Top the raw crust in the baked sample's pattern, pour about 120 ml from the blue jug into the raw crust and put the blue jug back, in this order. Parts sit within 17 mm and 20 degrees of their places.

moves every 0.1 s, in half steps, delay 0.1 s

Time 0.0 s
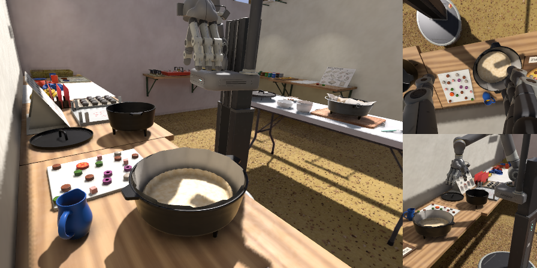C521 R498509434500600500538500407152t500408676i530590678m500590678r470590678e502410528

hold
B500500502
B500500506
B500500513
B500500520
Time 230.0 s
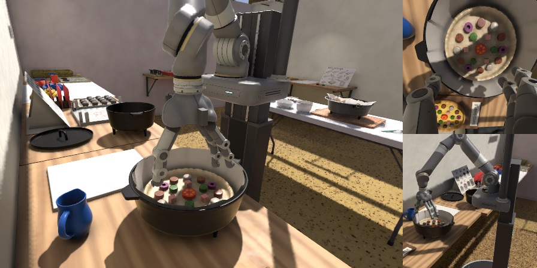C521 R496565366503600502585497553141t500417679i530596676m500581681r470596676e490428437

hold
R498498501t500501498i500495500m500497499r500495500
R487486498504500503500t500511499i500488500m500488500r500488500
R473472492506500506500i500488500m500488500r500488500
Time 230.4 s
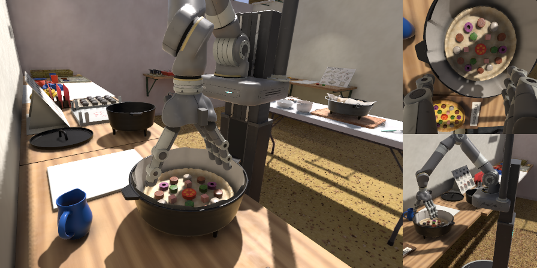C521 R496565366503600502585497553152t500410676i530587678m500587678r470588678e491427437

R458460487508500507500t500511500i500489500m500489500r500489500
R446452485511500508500t500508500i500489500m500489500r500489500
R433450483514502508500t500507500i500489500m500489500r500489500
R425452480515502510500t500506500i500489500m500489500r500489500
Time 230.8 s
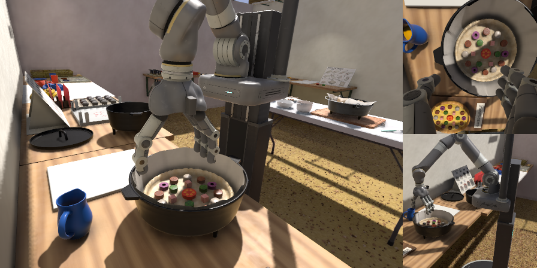C521 R487556364498600507585498553128t500422676i530574678m500574678r470574678e491427437

R419460479516500512500t500506500i500491500m500496500r500491500
R414472477516500512500t500507500i500496500m500496500r500496500
R411492476516500512500t500508500i500497500m500496500r500496500
R410510475516500512500t500498500i500499500m500499500r500499500
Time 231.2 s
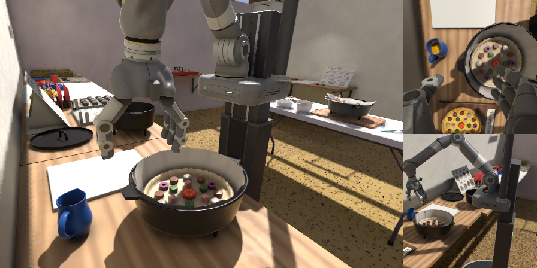C521 R469547360491598519586498552113t500429676i530563678m500565678r470563678e490432432

R416528476516500512500t500498500i500498500m500499500r500498500
R421544478516502512500t500504500m500498500
R427560481514500513500
R436570483513500511500t500504500m500499500
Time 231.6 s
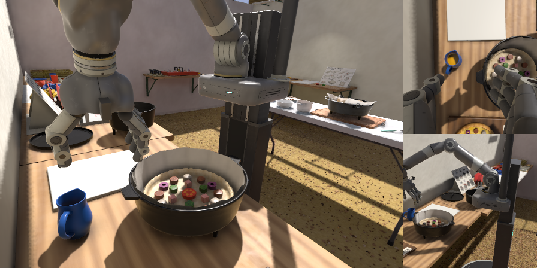C521 R450552355484594531586498551109t500430677i530561678m500563678r470562678e487447420

R448570485513500511500t500502500i500499500r500499500
R458566487512500509500i500500499r500500499
R469552490509498509500t500502500i500499500m500499500r500499500
R479538496506498506500i500501500r500501500
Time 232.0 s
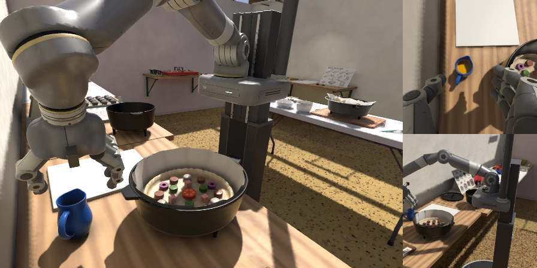C521 R438567351478589540586499550104t500434676i530561678m500561678r470561678e485467409

R487522498502500503500t500502499
R495512498
hold
R500500500
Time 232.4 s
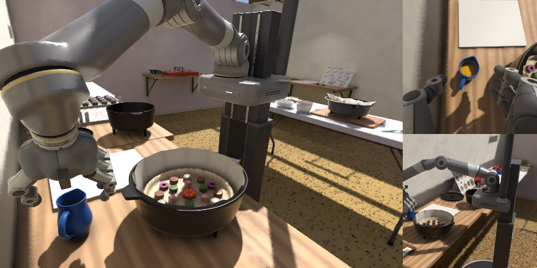C521 R435573351475587543586499550101t500436676i530561678m500561678r470561678e486475406

hold
R500500500501500502500
hold
hold
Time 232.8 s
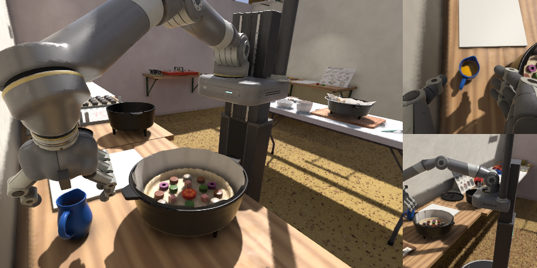C521 R435573351475587543586500551101t500437676i530561678m500561678r470561678e486475406

R491524509500502500500t500504500i500496500m500496500r500496500
R484550520500506500500t500505500i500495500r500495500
R481570527m500495500
R483576528i500495500m500495500r500495500
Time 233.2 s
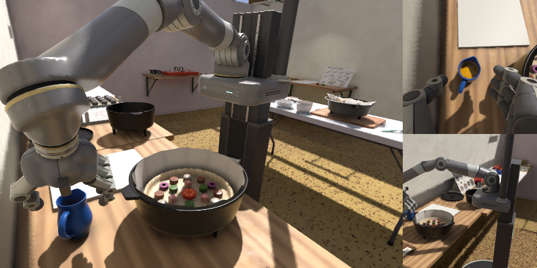C521 R433578353475586544587500549096t500439676i530559678m500558678r470559678e485478406

R487572526t500502500i500496500r500495500
R489560522t500502500m500497500
R491542517t500503500i500498500r500498500
R494524510t500500501i500499500
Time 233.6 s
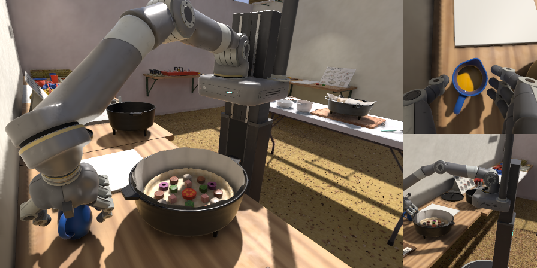C521 R430594358476586544588500548089t500442676i530554678m500554678r470554678e481485406

R497510504t500501500i500498500m500499500r500499500
Rt500502500i500499500
hold
Rt500502500
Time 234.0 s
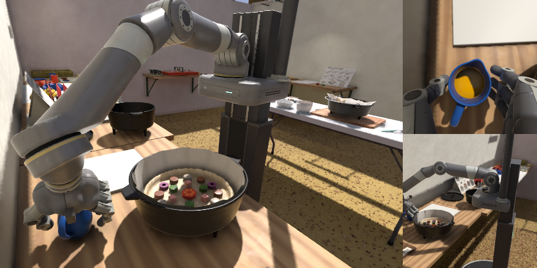C521 R429597360476586544588500548086t500444676i530553678m500553678r470553678e480486406

Rt500504500i500496500m500496500r500496500
Rt500505500i500495500m500495500r500495500
Rt500505500i500495500m500495500r500495500
Rt500505500i500495500m500495500r500495500
Rt500505500i500495500m500495500r500495500
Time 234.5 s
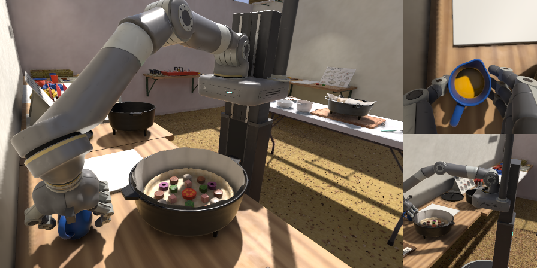C521 R429597360476586544588500548077t500448676i530548678m500548678r470548678e480486406

Rt500505500i500495500m500495500r500495500
Rt500505500i500495500m500495500r500495500
Rt500499500i500495500m500500499r500495500
Rt500499500i500495500r500495500
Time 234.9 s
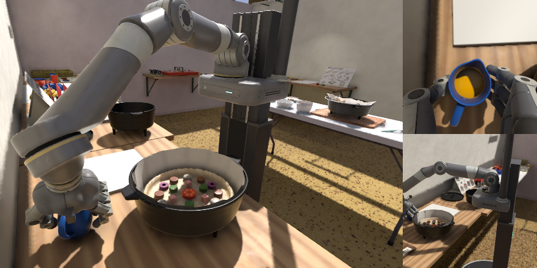C521 R429597360476586544588500548070t500451676i530542678m500545678r470542678e480486406

Ri500495500r500495500
Ri500495500r500495500
Ri500495500m500500501r500495500
Ri500495500r500495500
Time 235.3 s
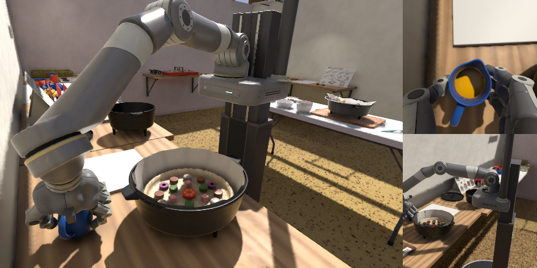C521 R429597360476586544588500548072t500451676i530537678m500546678r470537678e480486406

Ri500495500r500499500
Ri500494500
Ri500495500
Ri500495500
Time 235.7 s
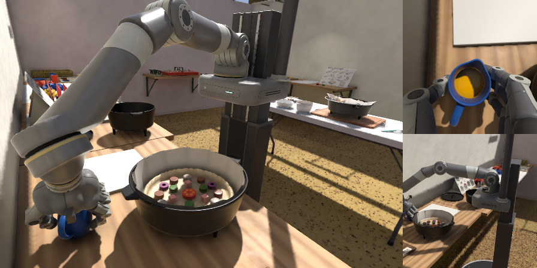C521 R429597359476586544588500548073t500450676i530531678m500546678r470536678e480486406

Rt500504499i500498499m500498499r500497499
Rt500511499i500496499m500494499r500494499
Rt500518498i500493498m500491499r500491498
R500498500t500519497i500491497m500491499r500491498
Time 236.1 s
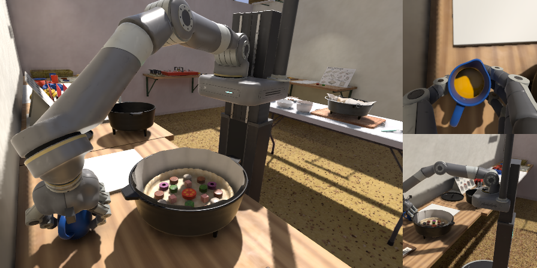C521 R429597360476586544588500548069t500452676i530530678m500544678r470535678e480486406

R500486500t500519497i500489497m500490499r500489498
R500470500
R498448501
R500434500e498454513
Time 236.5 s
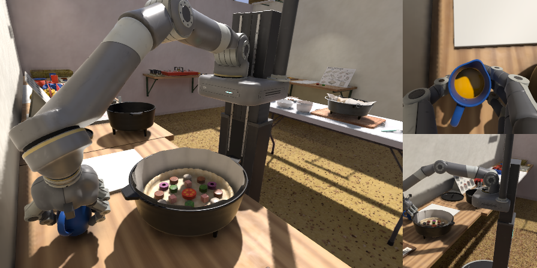C521 R429593360476586544587500548068t500453676i530529678m500544678r470534678e480484407

R500454500
hold
R502500499
hold
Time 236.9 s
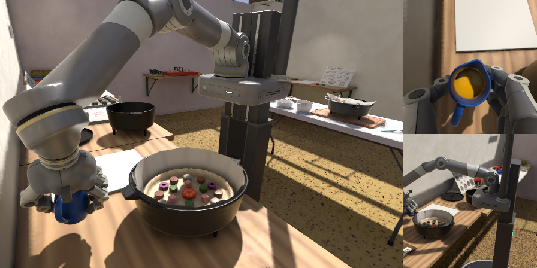C521 R429586360476587544588500548068t500453676i530529678m500544678r470534678e480477408

hold
hold
R500480500
R503458501500496500500
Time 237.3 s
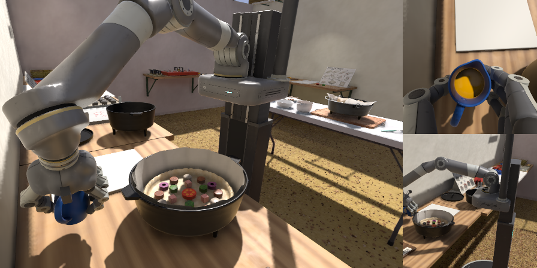C521 R429586359476586544588500548068t500453676i530529678m500544678r470534678e480478408

R508434502500492500500
R515420503499492498500
R536416503500490500500
R558420506500488500500
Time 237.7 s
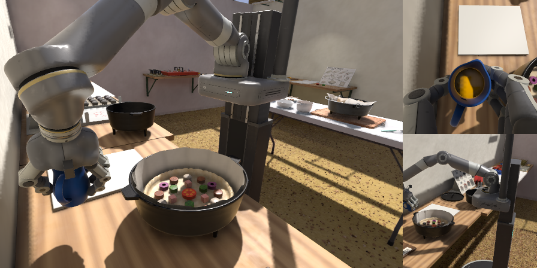C521 R432571360474587542585500553068t500453676i530529678m500544678r470534678e482467411

R585440508500486500500
R597460510500488500500
R603482511502488499500
R604492510502488499500
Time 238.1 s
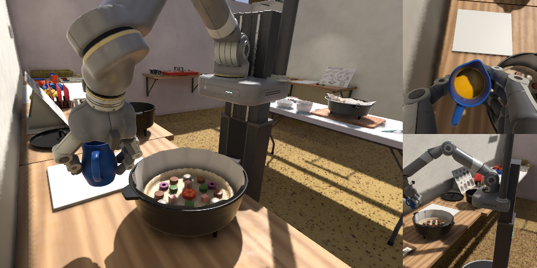C521 R453560362468587538578501563068t500453676i530529678m500544678r470534678e492446417

R607498511502488499500
R607498511502488499500e533472507
R605498512500486500500
R604498513499488498500
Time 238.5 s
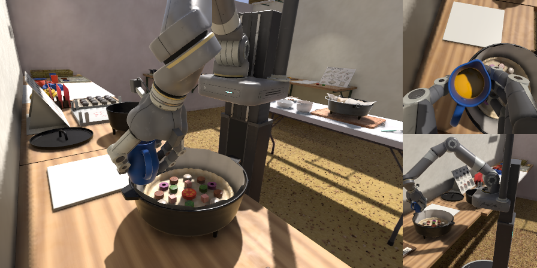C521 R476560365464587535571501570068t500453676i530529678m500544678r470534678e501439418

R601498512492488493500
R591504511482488489500
R576510513476490486500
R561516511472492483500
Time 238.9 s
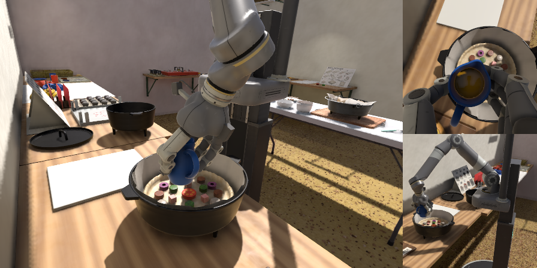C521 R495561367466591524565504576068t500453676i530529678m500544678r470534678e505434421

R551524508470494480500
R539532508469494478500
R527538508468494479500
R519540505470494480500
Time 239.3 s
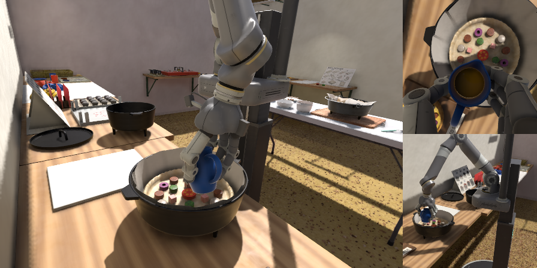C521 R506569368480598498562514577068t500453676i530529678m500544678r470534678e503426431

R512540505473494481500
R505536504474494482500
R499528503481496486500
R499518503487498489500
